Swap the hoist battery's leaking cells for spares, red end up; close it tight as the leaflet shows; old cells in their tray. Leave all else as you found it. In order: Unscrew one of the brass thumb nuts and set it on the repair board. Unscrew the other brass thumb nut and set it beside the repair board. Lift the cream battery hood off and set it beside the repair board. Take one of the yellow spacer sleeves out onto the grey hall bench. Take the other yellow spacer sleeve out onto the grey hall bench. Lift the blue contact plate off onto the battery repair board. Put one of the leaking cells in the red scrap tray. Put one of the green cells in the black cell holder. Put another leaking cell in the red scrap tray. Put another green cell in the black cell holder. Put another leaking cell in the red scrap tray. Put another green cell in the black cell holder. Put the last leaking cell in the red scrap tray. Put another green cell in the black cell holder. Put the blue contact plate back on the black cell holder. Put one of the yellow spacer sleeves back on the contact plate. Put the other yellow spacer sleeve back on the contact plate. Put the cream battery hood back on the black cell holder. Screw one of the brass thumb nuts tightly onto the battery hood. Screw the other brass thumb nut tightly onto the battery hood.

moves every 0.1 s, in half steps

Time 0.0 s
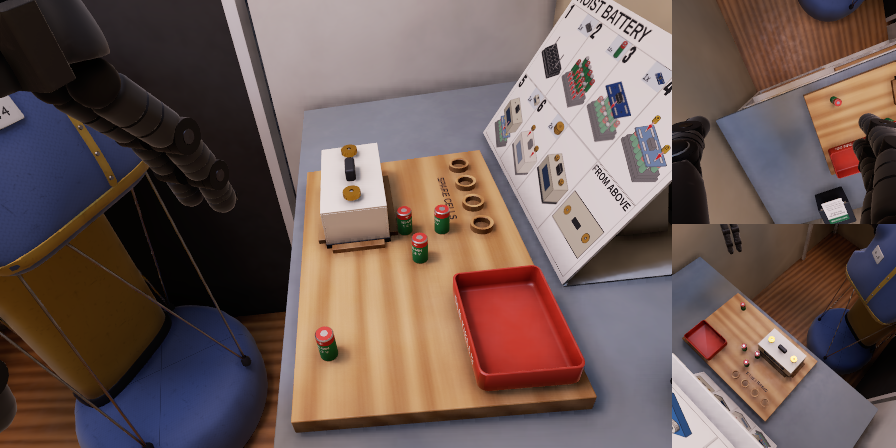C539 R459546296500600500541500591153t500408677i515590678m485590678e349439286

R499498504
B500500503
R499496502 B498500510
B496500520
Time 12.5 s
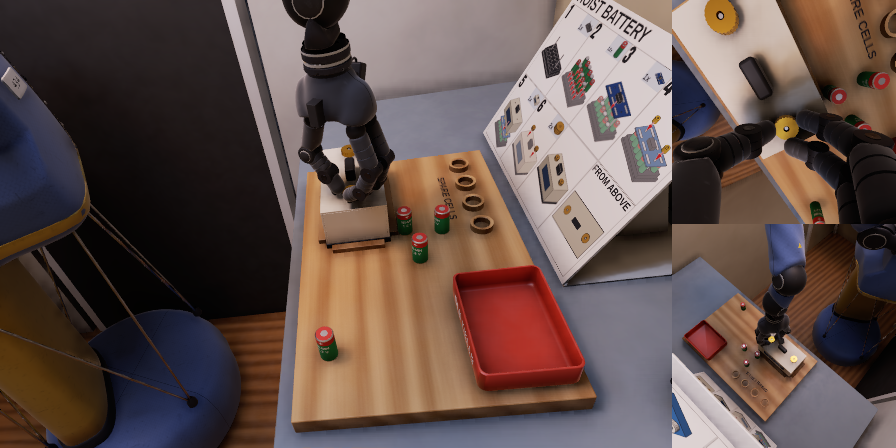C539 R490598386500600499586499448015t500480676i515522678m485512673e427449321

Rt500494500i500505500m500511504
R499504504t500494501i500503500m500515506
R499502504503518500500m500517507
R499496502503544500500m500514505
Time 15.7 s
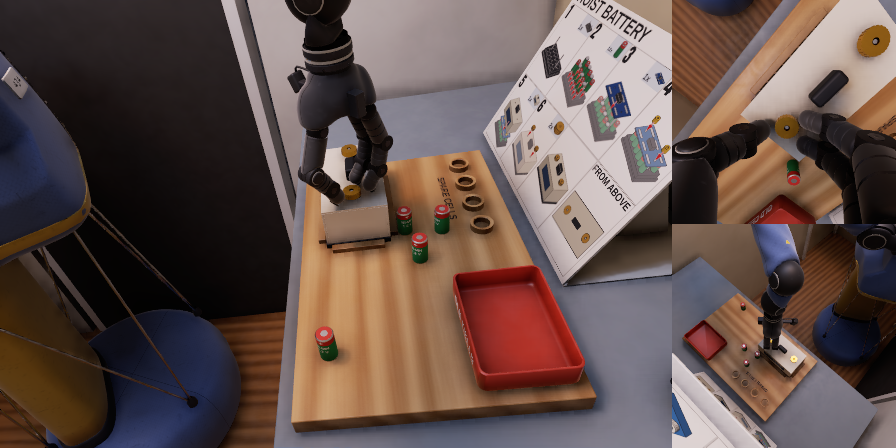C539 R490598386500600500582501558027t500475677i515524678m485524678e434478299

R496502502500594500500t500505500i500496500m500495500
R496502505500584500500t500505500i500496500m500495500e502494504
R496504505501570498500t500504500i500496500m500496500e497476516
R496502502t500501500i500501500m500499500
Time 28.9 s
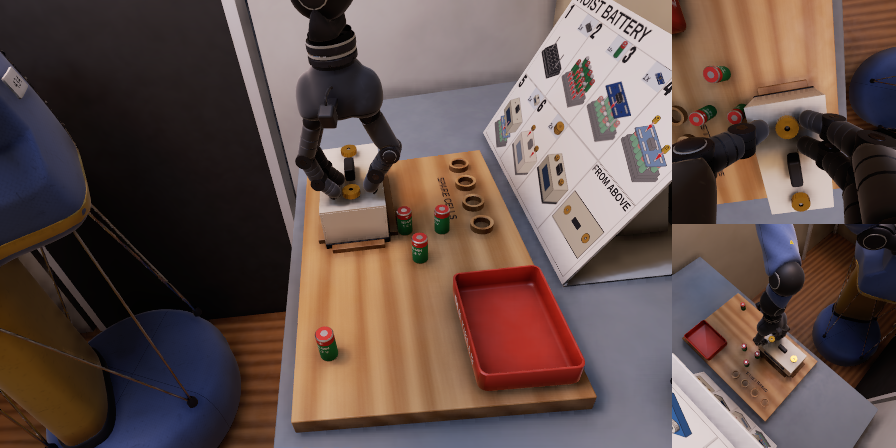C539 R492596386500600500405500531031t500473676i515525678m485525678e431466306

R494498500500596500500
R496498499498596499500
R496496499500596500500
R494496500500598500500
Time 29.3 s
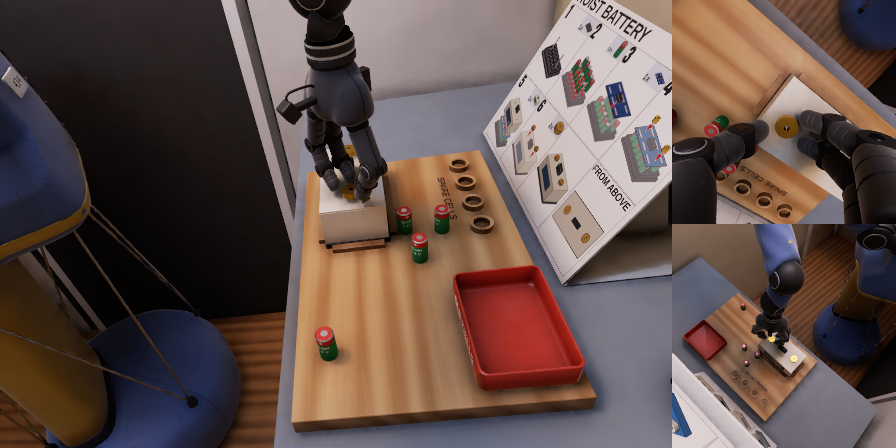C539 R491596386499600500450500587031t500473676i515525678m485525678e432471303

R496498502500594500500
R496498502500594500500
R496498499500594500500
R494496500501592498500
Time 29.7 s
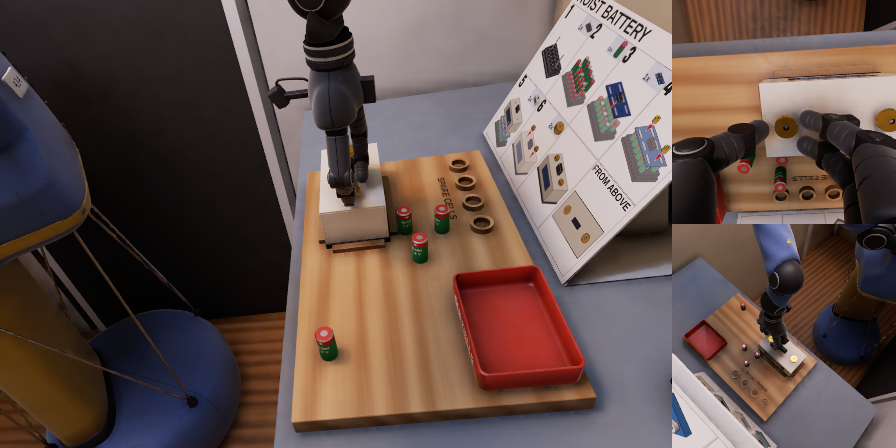C539 R491597386499600500519500598031t500472676i515525678m485525678e433474301

R496496502500592497500
R496498502500592500500
R496502502500592500500t500501500i500499500m500499500
R496502502500594500500t500505500i500495500m500496500
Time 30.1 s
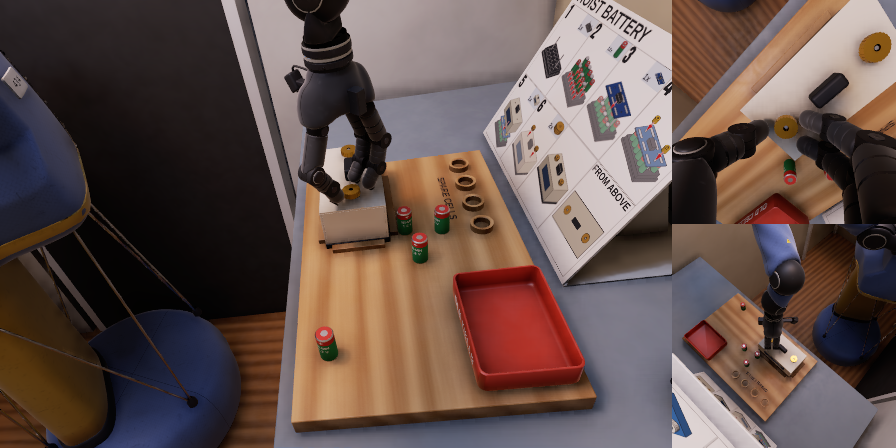C539 R490597386500600499578501562030t500473676i515525678m485525678e434478300

R497502503500594500500
R496502505501588498500t500505500i500495500m500496500e504510498
R495504503501576498500t500505500i500495500m500496500e496484510
R496504502500548500500t500504500m500496500
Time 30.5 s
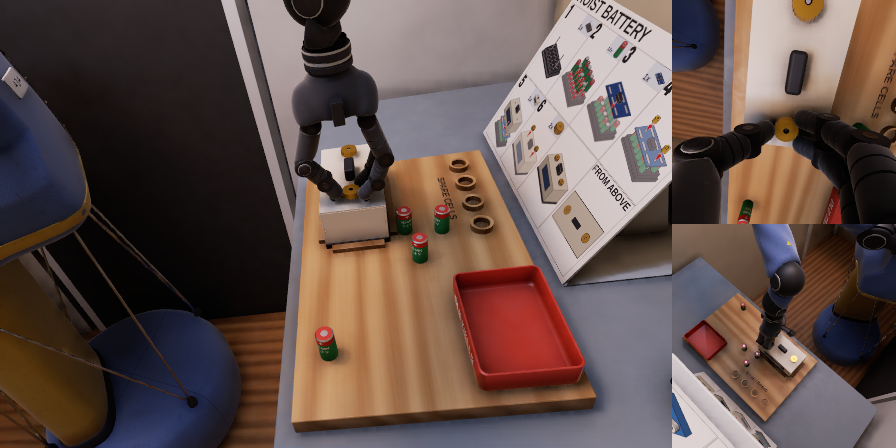C539 R490598386500600499600500506018t500479676i515519678m485520678e434477300

R496498502500500500500t500501500i500499500m500499500
R498498499500454500500t500504498i500497499m500497499
R500498497500424500500t500508497i500494498m500495498
R498498499500412500500m500494498
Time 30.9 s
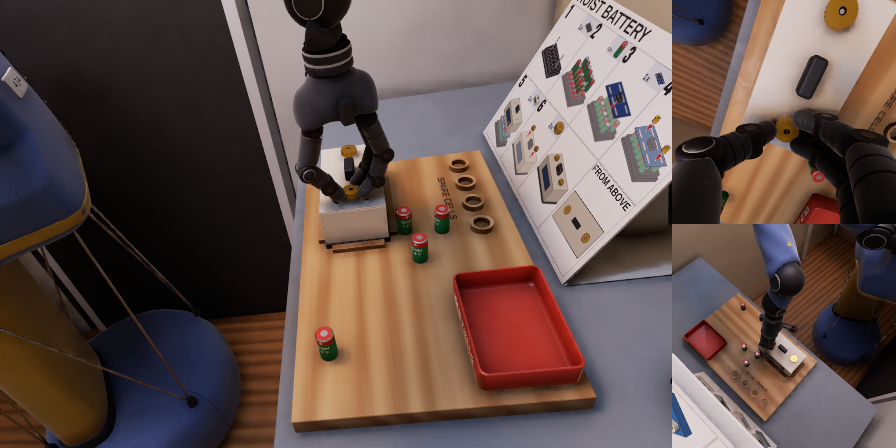C539 R490599386500600499591501542014t500481676i515518678m485517677e434475301

R498496499500408500500t500509497i500493497
R498496499500406500500
R500496500500408500500m500495499e495484509
R500496500500406500500i500493498
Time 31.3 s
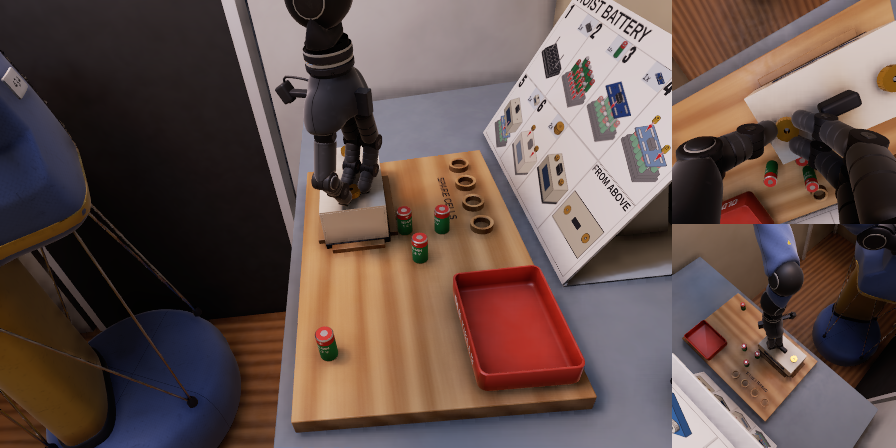C539 R490598386500600500541500591013t500481676i515517677m485517677e432472303

R500498500497406500500
R499498502497410500500
R500498503498410499500e506504502
R500498500498412499500
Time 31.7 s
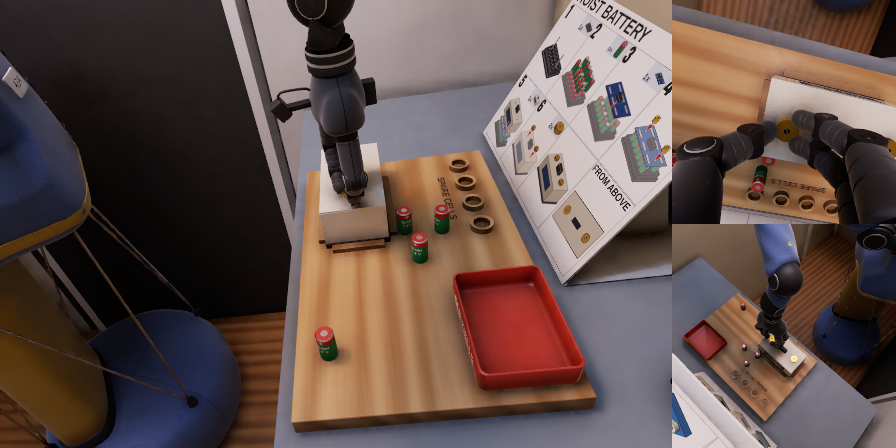C539 R491599386500600500474500597013t500482676i515517678m485516677e432469304

R499498502498410499500
R500498503497404500500
R500498503497402500500
R497498503498404499500
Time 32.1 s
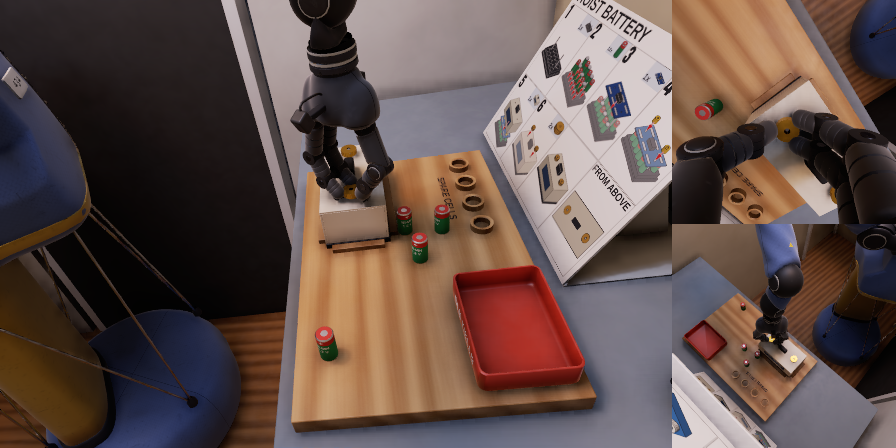C539 R491599386500600500417500556013t500482676i515518678m485516677e431466307

R497498503500402500500
R497498503500402500500
R497498503498404499500
R497498503498404499500
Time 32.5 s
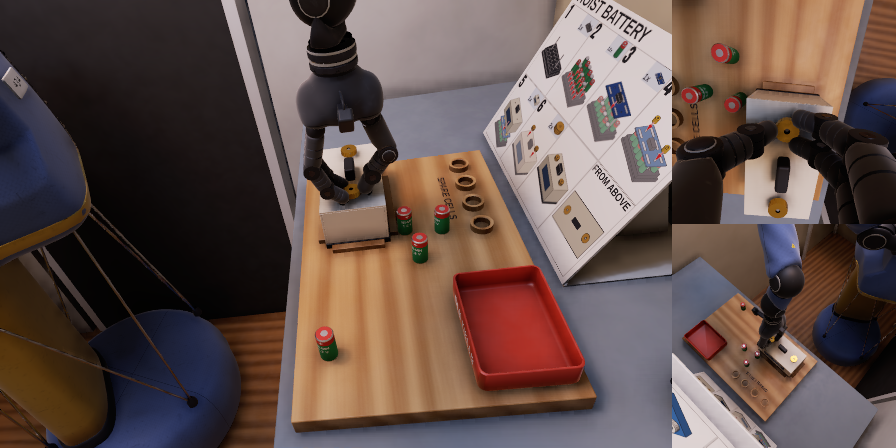C539 R492599387500600499401500485013t500482676i515517678m485516677e431461310

R497498503500402500500
R497498503500404500500
R496498502500402500500
R495498503500402500500
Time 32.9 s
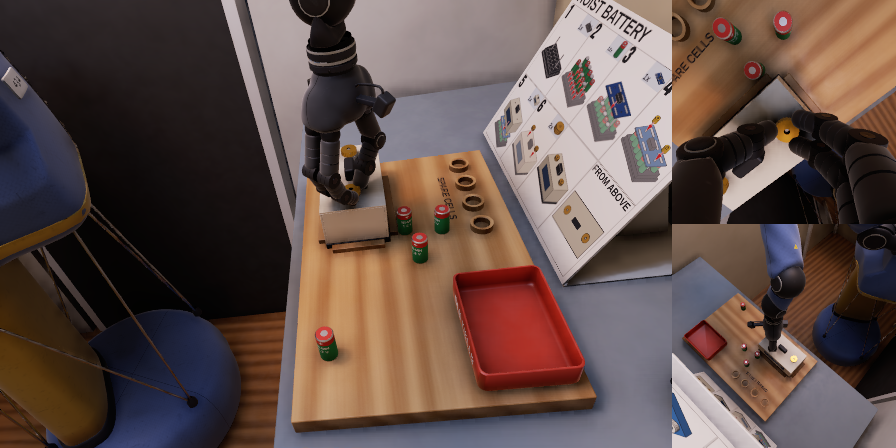C539 R491598387499600499437499423013t500482676i515517678m485516677e430457314

R495498503500402500500e497480519
R496498502500402500500
R496498502500404500500
R494498500500404500500
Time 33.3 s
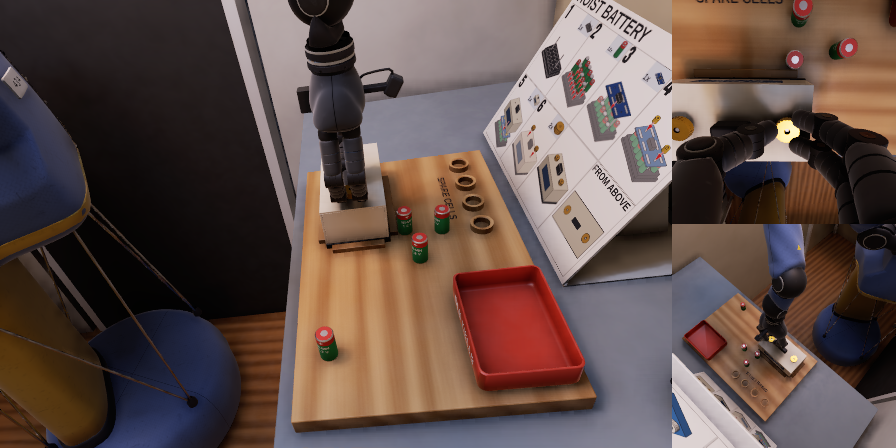C539 R491598387499600499505499400013t500482676i515517678m485516677e429452319

R494498500500402500500
R494498500500402500500
R496498499502404501500t500506498i500493498
R496498499502416501500t500503499i500497499m500498499e502514486
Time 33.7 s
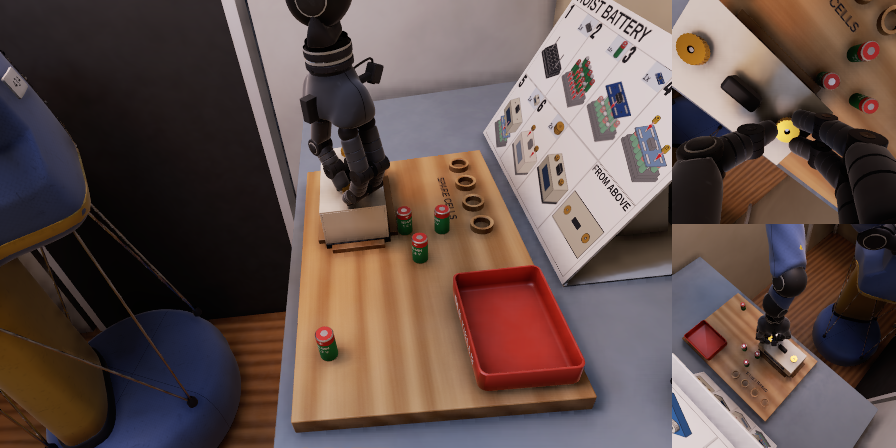C539 R490598387499600499570500428013t500482676i515517678m485516677e427447323

R497498500500434500500t500499500i500501500m500501500e507524474
R497498500501460498500t500498500i500502500m500502500
R496498502500484500500t500497500i500503500m500504500
Rt500497500i500504500m500505500
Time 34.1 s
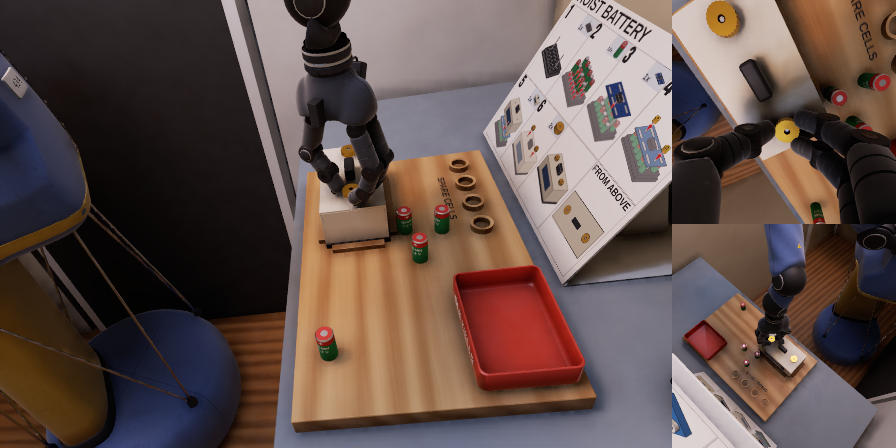C539 R490598387500600499586500449019t500479676i515520678m485519677e427450320

Rt500495500i500507500m500507500
R499496502500502500500t500495500m500507501
R499494502500520500500i500503500m500504501
R499494502500544500500i500501500
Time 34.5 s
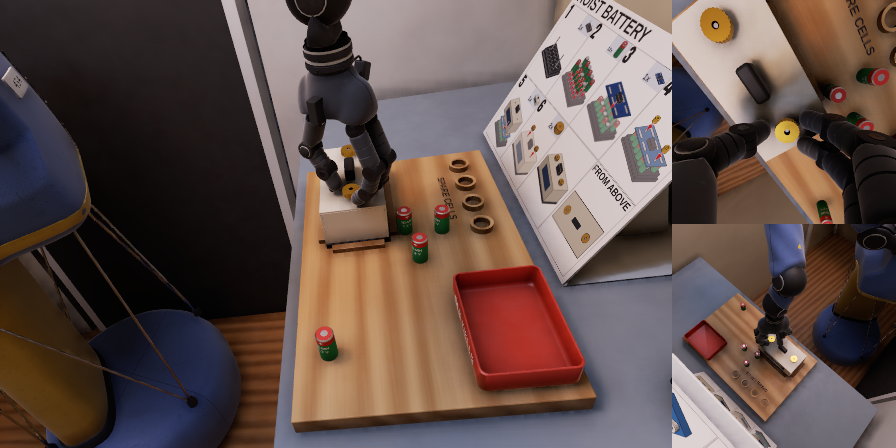C539 R490598387499600499580500440030t500474676i515526678m485526678e428450320

R499492502501566498500
R500492500501584498500
R500490500500594500500
R499490502500596500500
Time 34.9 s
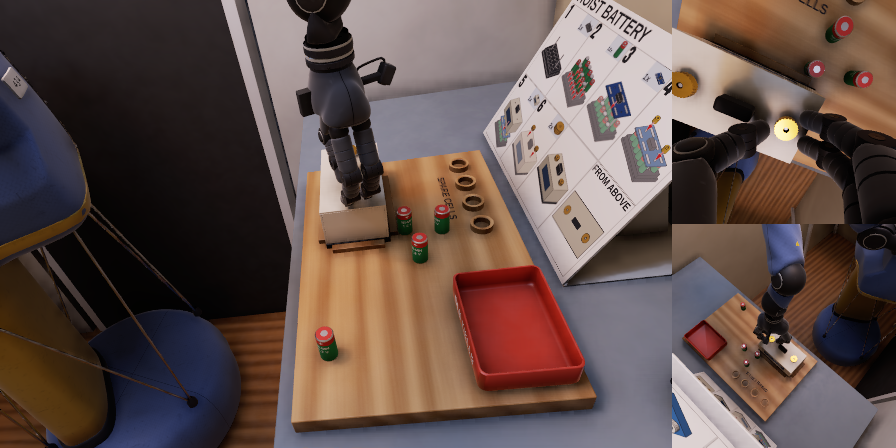C539 R491597387499600500528500404030t500474676i515526678m485526678e428454315

R499490502498598499500
R499492502498596499500
R500496503500594500500
R500498500500594500500
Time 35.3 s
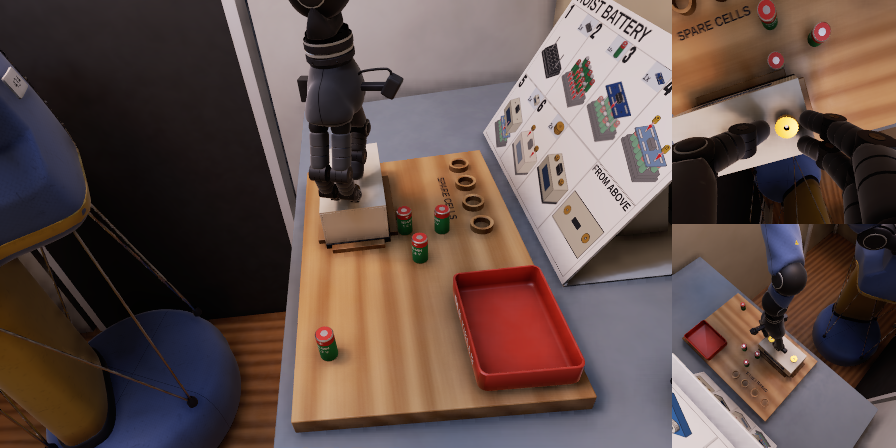C539 R491596387500600500456499410030t500474676i515526678m485526678e429458312

R500498497500594500500
R498496499500592500500
R499496502500594500500
R500496500498594499500
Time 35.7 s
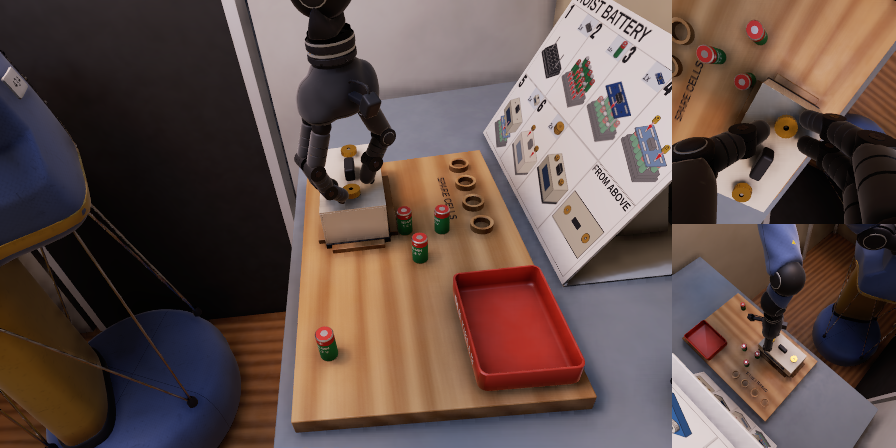C539 R491596387499600500408499461030t500474676i515526678m485526678e430462309

R498498499498594499500
R497498500500594500500
R497498497500594500500
R497496497501592498500
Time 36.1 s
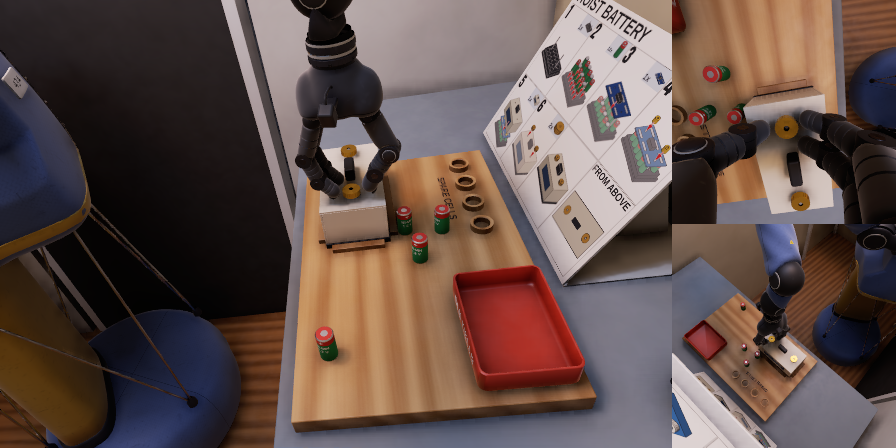C539 R491596386500600500405500531030t500474676i515526678m485526678e431467306

R496496499501594498500
R494496500500594500500
R497498500499592502500
R497498500500592500500
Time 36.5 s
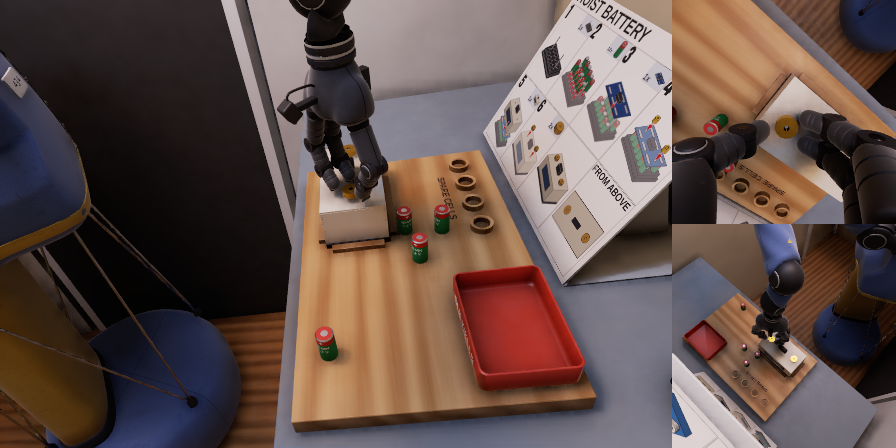C539 R491596386500600500448500585030t500474676i515526678m485526678e432471303

R496496502500594500500
R494498500500594500500
R494500500500594500500
R494500500500592500500t500502501i500497500m500496500
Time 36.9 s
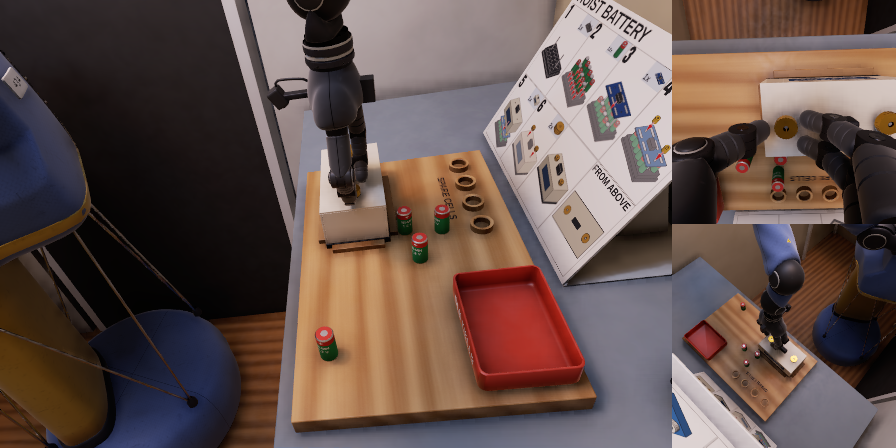C539 R491597386500600500517500599030t500474676i515526678m485526678e433475301

R496502502500594500500t500504501i500495500m500495500
R496504502500594500500t500504500i500495500m500495500
R496504502500586500500t500506500i500495500m500495500e500496503
R496504502498570499500t500502500i500499500m500499500e495476512
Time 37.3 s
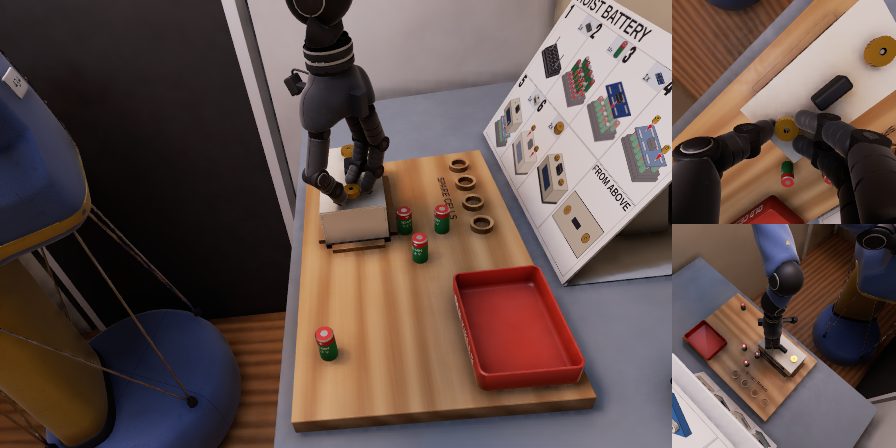C539 R490598386499600499574501567019t500479677i515520678m485520678e434476300

R496500502t500505499i500497499m500497499
R497498500501484498500t500506497i500495498m500495498
R498498499503444500500e496496499
R498498499500420500500t500504498i500497499m500497499
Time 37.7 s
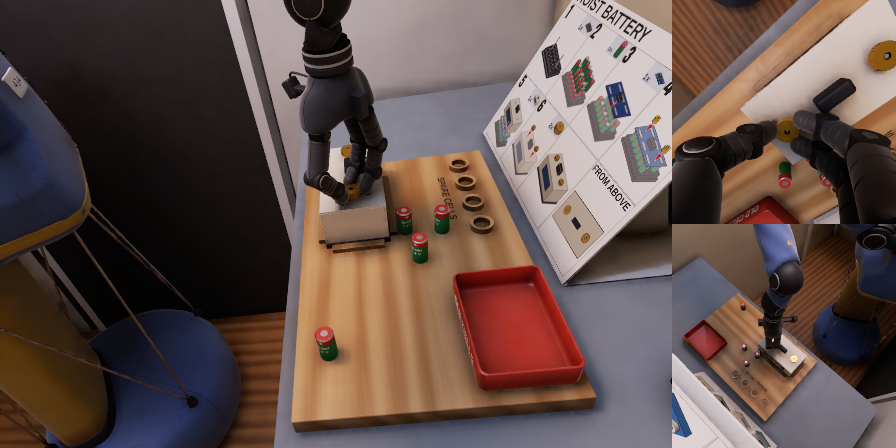C539 R490598386500600500561500580014t500481675i515518677m485518677e432473302

R500496500498408499500t500504499i500497499
R499498502500406500500m500497499
R499498502499406502500t500505498i500496499
R502498501497408500500e502490510
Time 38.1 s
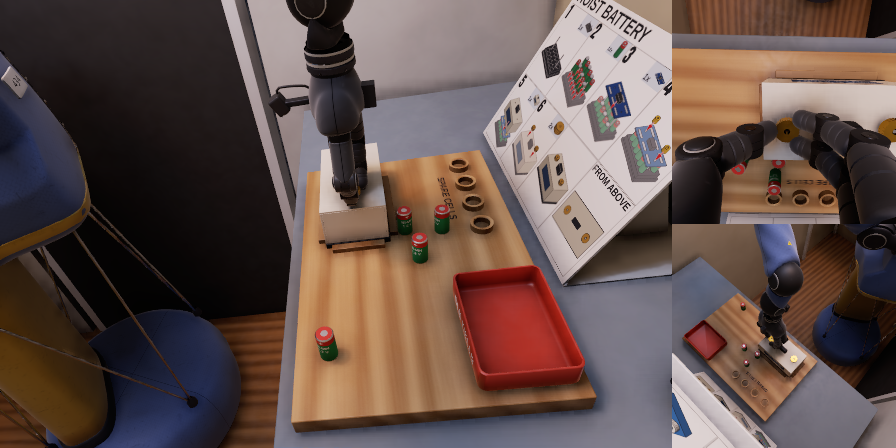C539 R491598386499600500494500600014t500481676i515518677m485517677e432469304

R500498503498410499500t500506498i500495499m500496499e504506501
R499498502500412500500
R499498502500410500500m500497499
R500498503498408499500
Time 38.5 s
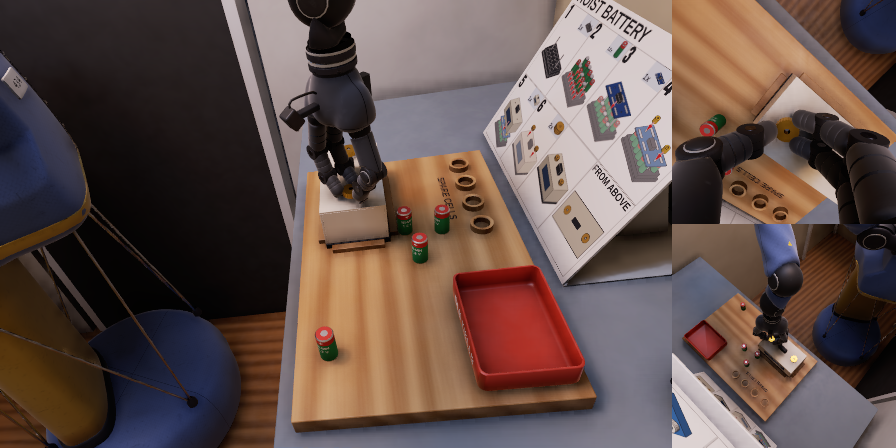C539 R491598386500600500440500580013t500482676i515518677m485517677e431468305

R499498504498406499500
R497498503500404500500
R497498503500404500500
R497498503498404499500
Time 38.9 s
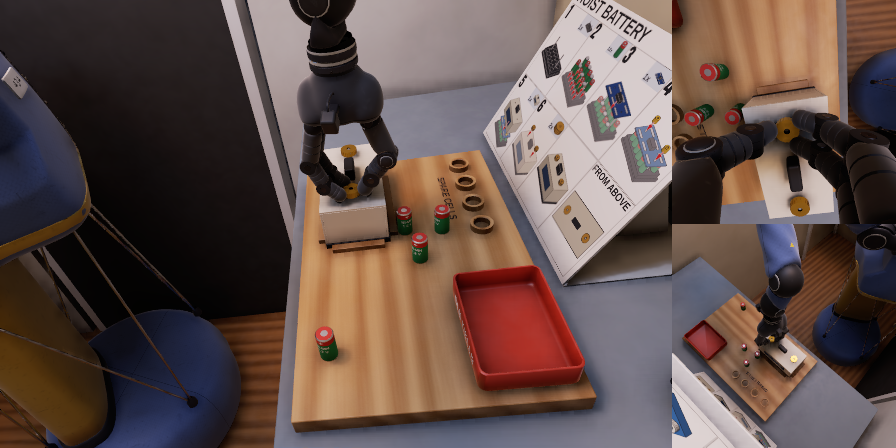C539 R492598386500600500401500511013t500482676i515518677m485517677e431464308

R497498503498402499500
R497498503500404500500
R497498503500402500500
R496498505500402500500
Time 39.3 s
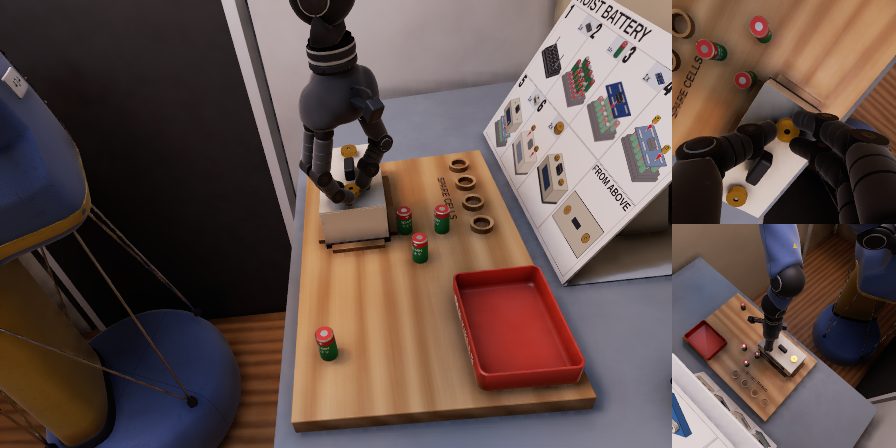C539 R491598387500600500419500441013t500482676i515518678m485517677e430459312

R495498503500402500500
R496498502500400500500
R496498502500402500500e497480519
R496498502500402500500
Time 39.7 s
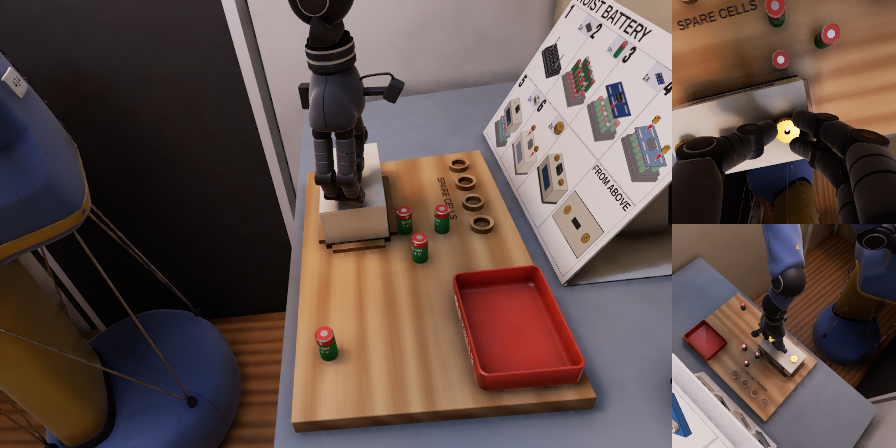C539 R491598387500600499481499402013t500482676i515518678m485517677e429454316

R494498500500402500500
R494498500500402500500
R494498500500404500500
R494498500500406500500
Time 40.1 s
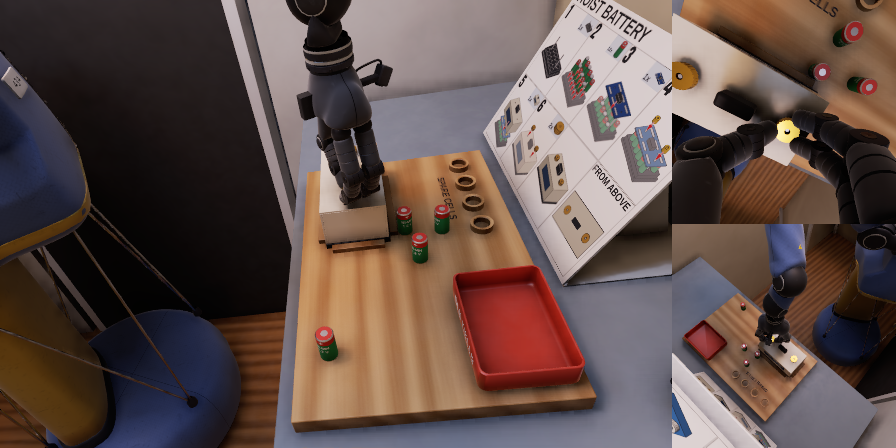C539 R490598387500600499552499414013t500482676i515518678m485517677e428449321

R494498500500412500500
R496498499500426500500
R497494500500450500500e501508493
R497488500500478500500
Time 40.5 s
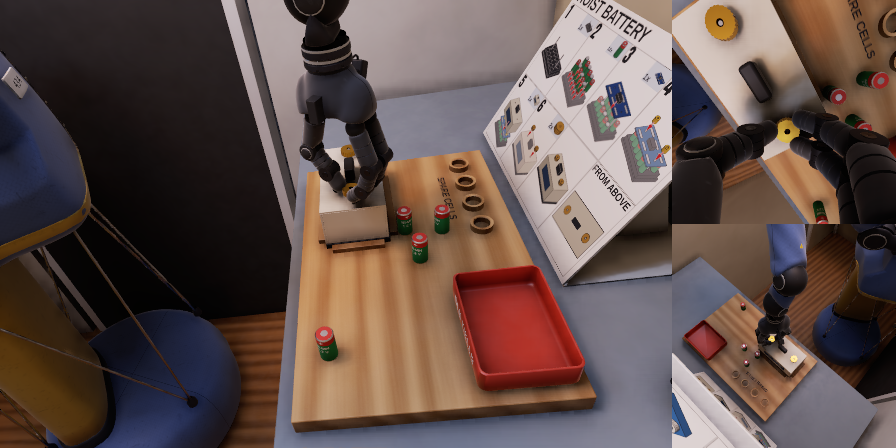C539 R490598387500600499585500448013t500482676i515518678m485517677e426447322

R497486500
R496490502500500500500
hold
hold
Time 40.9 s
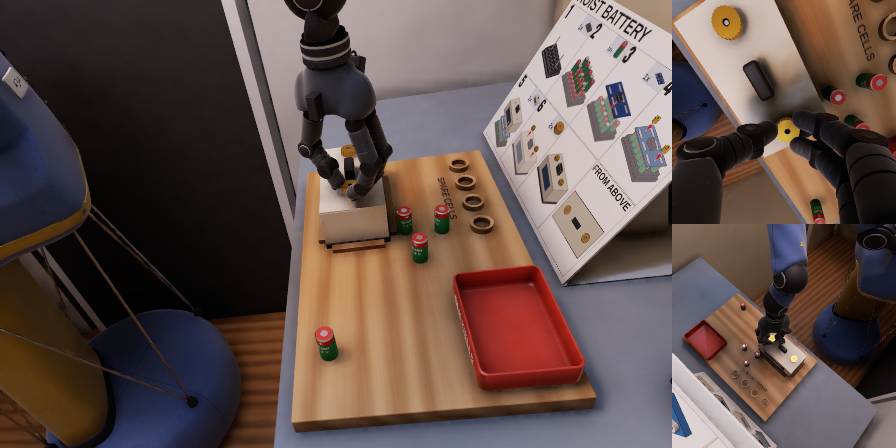C539 R490597387500600499586500448013t500482676i515518678m485517677e426447322

R499482502
R500468500500506500500
R507468495500534500500
R516480490500568500500
